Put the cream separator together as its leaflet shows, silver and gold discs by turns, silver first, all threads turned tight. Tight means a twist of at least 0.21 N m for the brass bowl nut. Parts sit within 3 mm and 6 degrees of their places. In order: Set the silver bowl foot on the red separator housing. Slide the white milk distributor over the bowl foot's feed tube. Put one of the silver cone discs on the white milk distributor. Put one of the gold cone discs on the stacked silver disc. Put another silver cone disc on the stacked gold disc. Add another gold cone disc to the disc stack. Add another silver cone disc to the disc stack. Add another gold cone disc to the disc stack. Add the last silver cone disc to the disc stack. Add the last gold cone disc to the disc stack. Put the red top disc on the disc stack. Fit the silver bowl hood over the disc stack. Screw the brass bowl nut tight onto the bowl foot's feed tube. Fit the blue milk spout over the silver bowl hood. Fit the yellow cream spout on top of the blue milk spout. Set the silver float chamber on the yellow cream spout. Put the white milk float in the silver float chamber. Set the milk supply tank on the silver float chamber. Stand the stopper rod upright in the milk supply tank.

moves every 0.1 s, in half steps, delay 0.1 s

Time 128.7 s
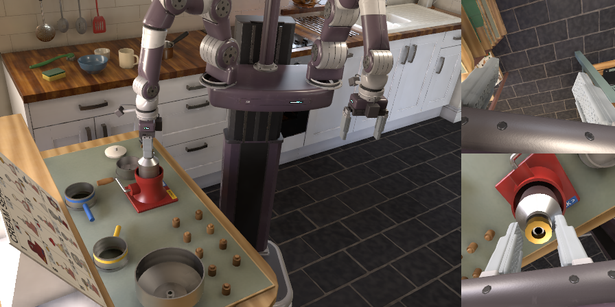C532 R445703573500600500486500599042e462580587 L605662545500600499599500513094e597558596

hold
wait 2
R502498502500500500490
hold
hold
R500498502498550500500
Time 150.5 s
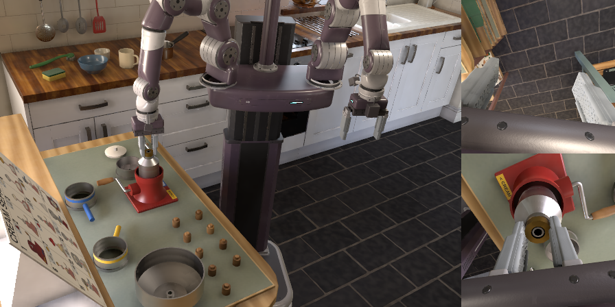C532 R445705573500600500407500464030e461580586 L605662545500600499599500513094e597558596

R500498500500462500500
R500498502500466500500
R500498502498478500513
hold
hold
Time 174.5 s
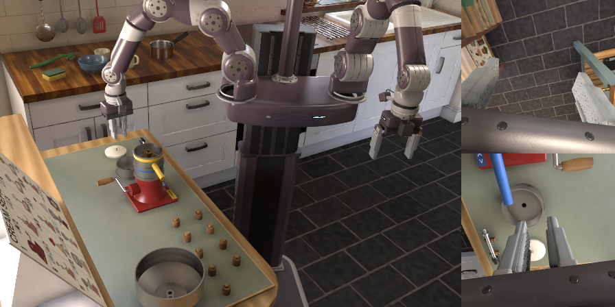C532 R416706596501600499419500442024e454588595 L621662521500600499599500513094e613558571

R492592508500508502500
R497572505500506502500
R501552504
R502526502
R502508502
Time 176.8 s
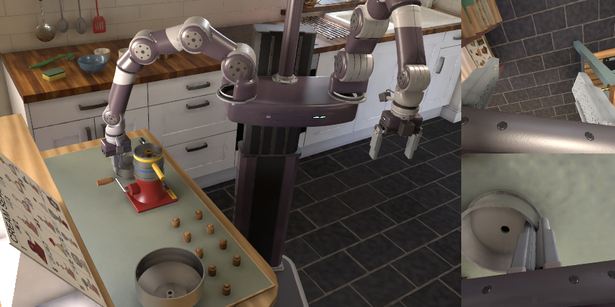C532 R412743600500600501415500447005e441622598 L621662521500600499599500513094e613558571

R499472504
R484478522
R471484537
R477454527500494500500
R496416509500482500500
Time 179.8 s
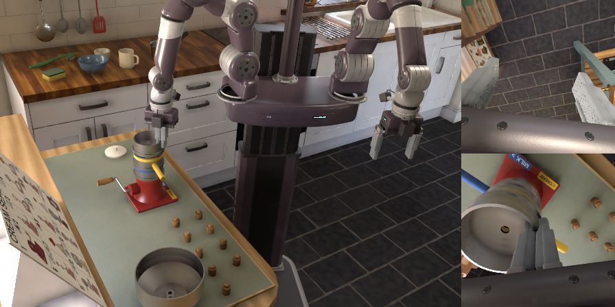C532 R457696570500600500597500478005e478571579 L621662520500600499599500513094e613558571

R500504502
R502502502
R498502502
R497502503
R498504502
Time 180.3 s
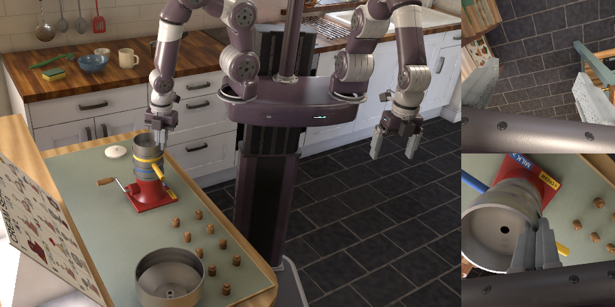C532 R456697570499600500597501478005e476573578 L621662521500600499599500513094e613558571

R500504500
hold
R502500502
hold
hold
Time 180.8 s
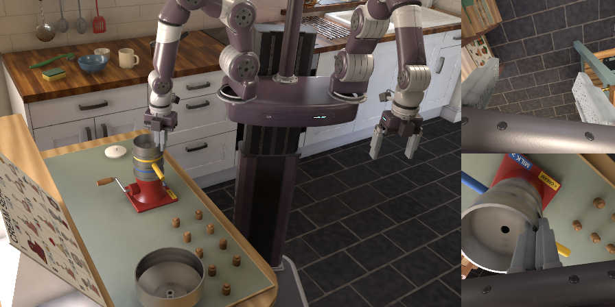C532 R456698570500600500597500477005e475573578 L621662521500600499599500513094e613558571

R500500502500500500515
hold
hold
R502498502
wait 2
R500486502
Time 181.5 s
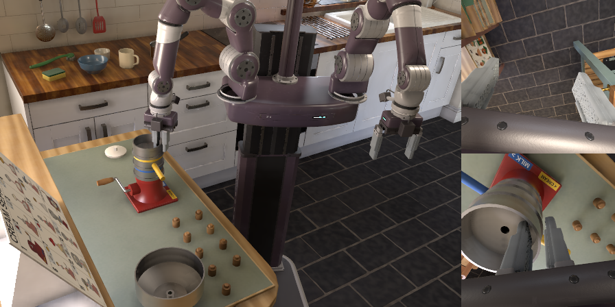C532 R456698570500600500597500478020e475573578 L621662520500600499599500513094e613558571

R499468504500500500518
R491444516500504500500
R477432536500508500500
R455454565500514500500
R436484590500520500500
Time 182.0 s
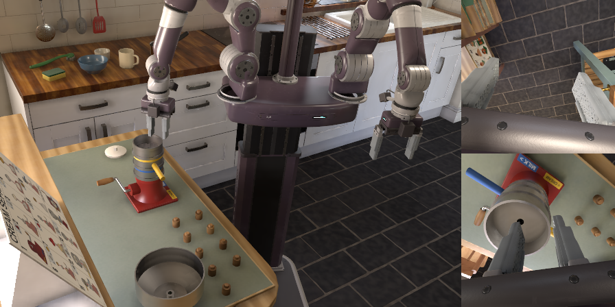C532 R452686575499600499596501474038e481567583 L621662520500600499599500513094e613558571

R427512598502526498500
R427530598502530500500
R429544597502532500500
R433550595502534502500
R436556592502536502500
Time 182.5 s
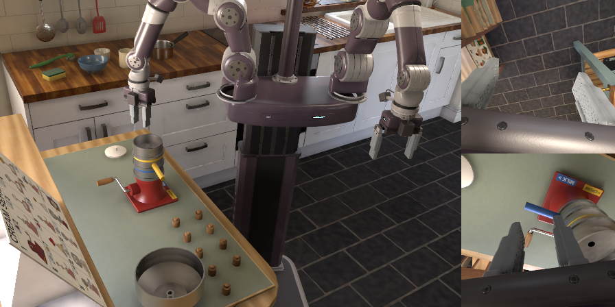C532 R433692600501600499587498450038e469573596 L621662521500600499599500513094e613558571

R440562589502536502500
R439566587502534502500
R440570583502532502500
R444574580502530502500
R446578579503528503500
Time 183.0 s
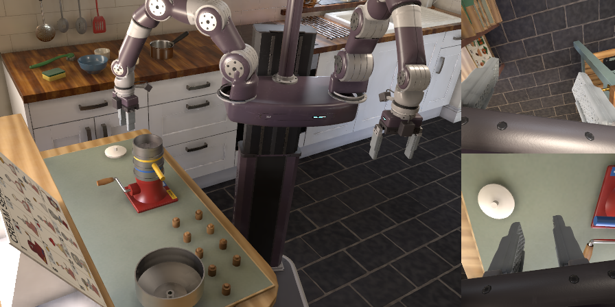C532 R417710622501600499567498426038e454591611 L621662521500600499599500513094e613558571

R452572570503524503500
R460566560500518502500
R469552546500512502500
R478538531
R489520517502504502500
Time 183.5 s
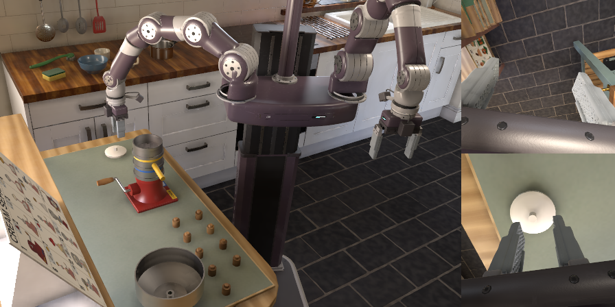C532 R405727638501600499554498416038e446614622 L621662521500600499599500513094e613558571

hold
hold
R502498500500500502500
hold
hold
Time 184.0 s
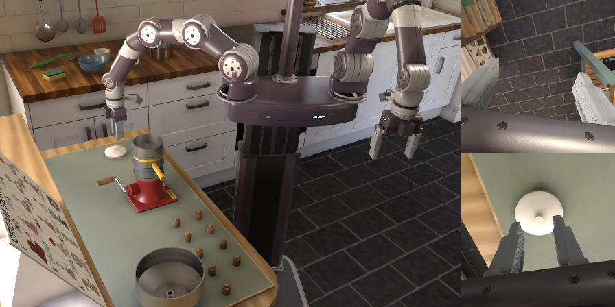C532 R404729639500600500553500415038e445617623 L621662521500600499599500513094e613558571

R493534495
R486568491
R488574490
R492558493
R499532496
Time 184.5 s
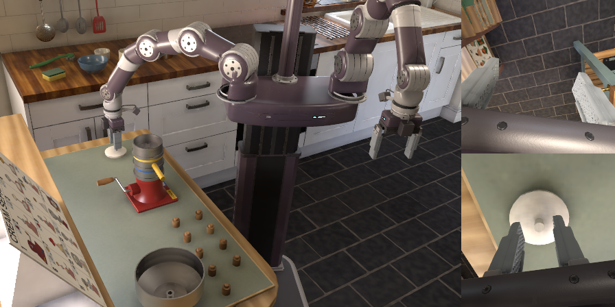C532 R402741638500600499553499415038e443629622 L620662521500600499599500513094e613558571

hold
hold
R502498500500498500472
hold
hold
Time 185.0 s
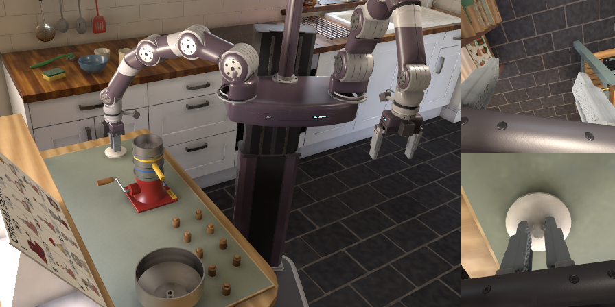C532 R402744638500600499554499416013e443633622 L621662521500600499599500513094e613558571

R502500498500500500496
hold
R504500499500500500496
R502500500500500500504
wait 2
R502486500
R502466500
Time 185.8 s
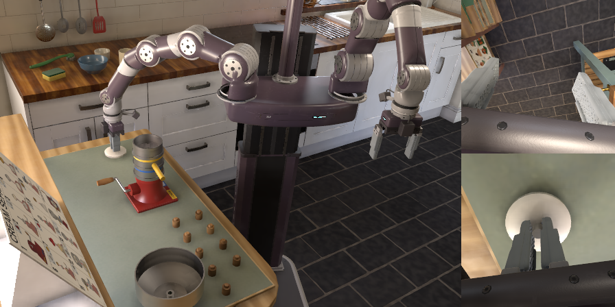C532 R402744637500600499554499416013e443633622 L621662521500600499599500513094e613558571

R503432497
R507406494
R518388480500500500500
R527384463
R536388447
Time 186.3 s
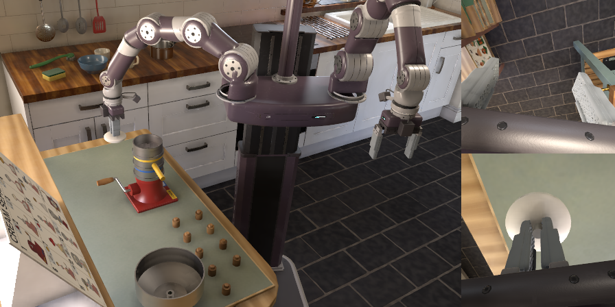C532 R403722635499600500554501416013e445614620 L621662521500600499599500513094e613558571

R544394437
R550404428
R554412421
R559422413
R564432410
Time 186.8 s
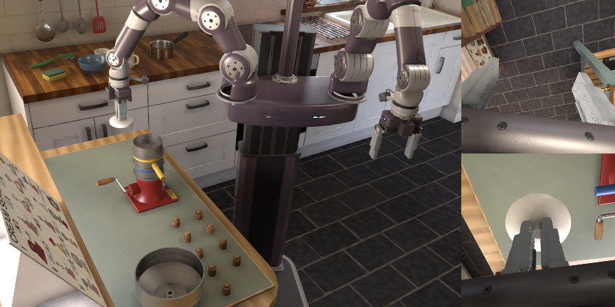C532 R415697616499600501554501416013e456586608 L621662521500600499599500513094e613558571

R567442404
R569452401
R570466399
R572478396
R567492404
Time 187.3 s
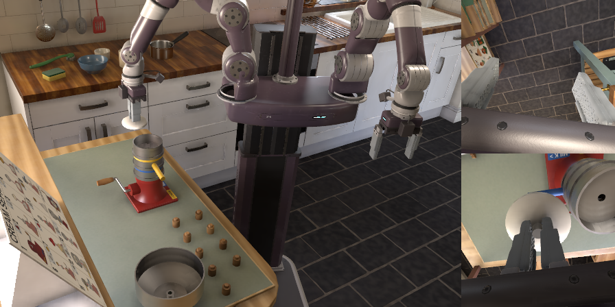C532 R433684590499600501554501416013e471570593 L621662521500600499599500513094e613558571

R559502415
R546506437
R531506456
R517504476
hold
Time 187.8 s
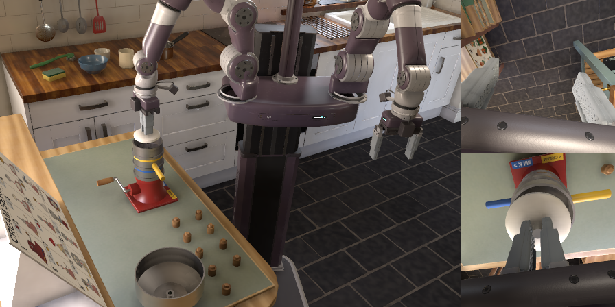C532 R445685573500600501554501416013e479567583 L621662520500600499599500513094e613558571

hold
hold
R503518503
R503540503
R501548504498500500500
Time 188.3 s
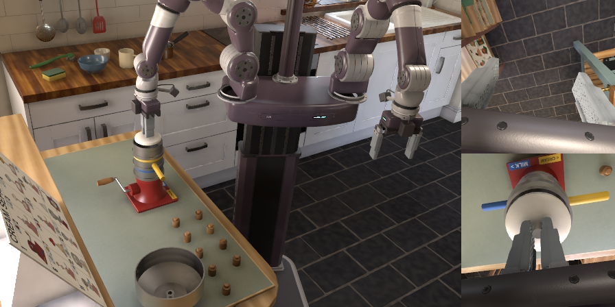C532 R445688573500600500554500416013e477568582 L621662521500600499599500513094e613558571

R500544502
R500528502
R502512502500500500517
hold
hold
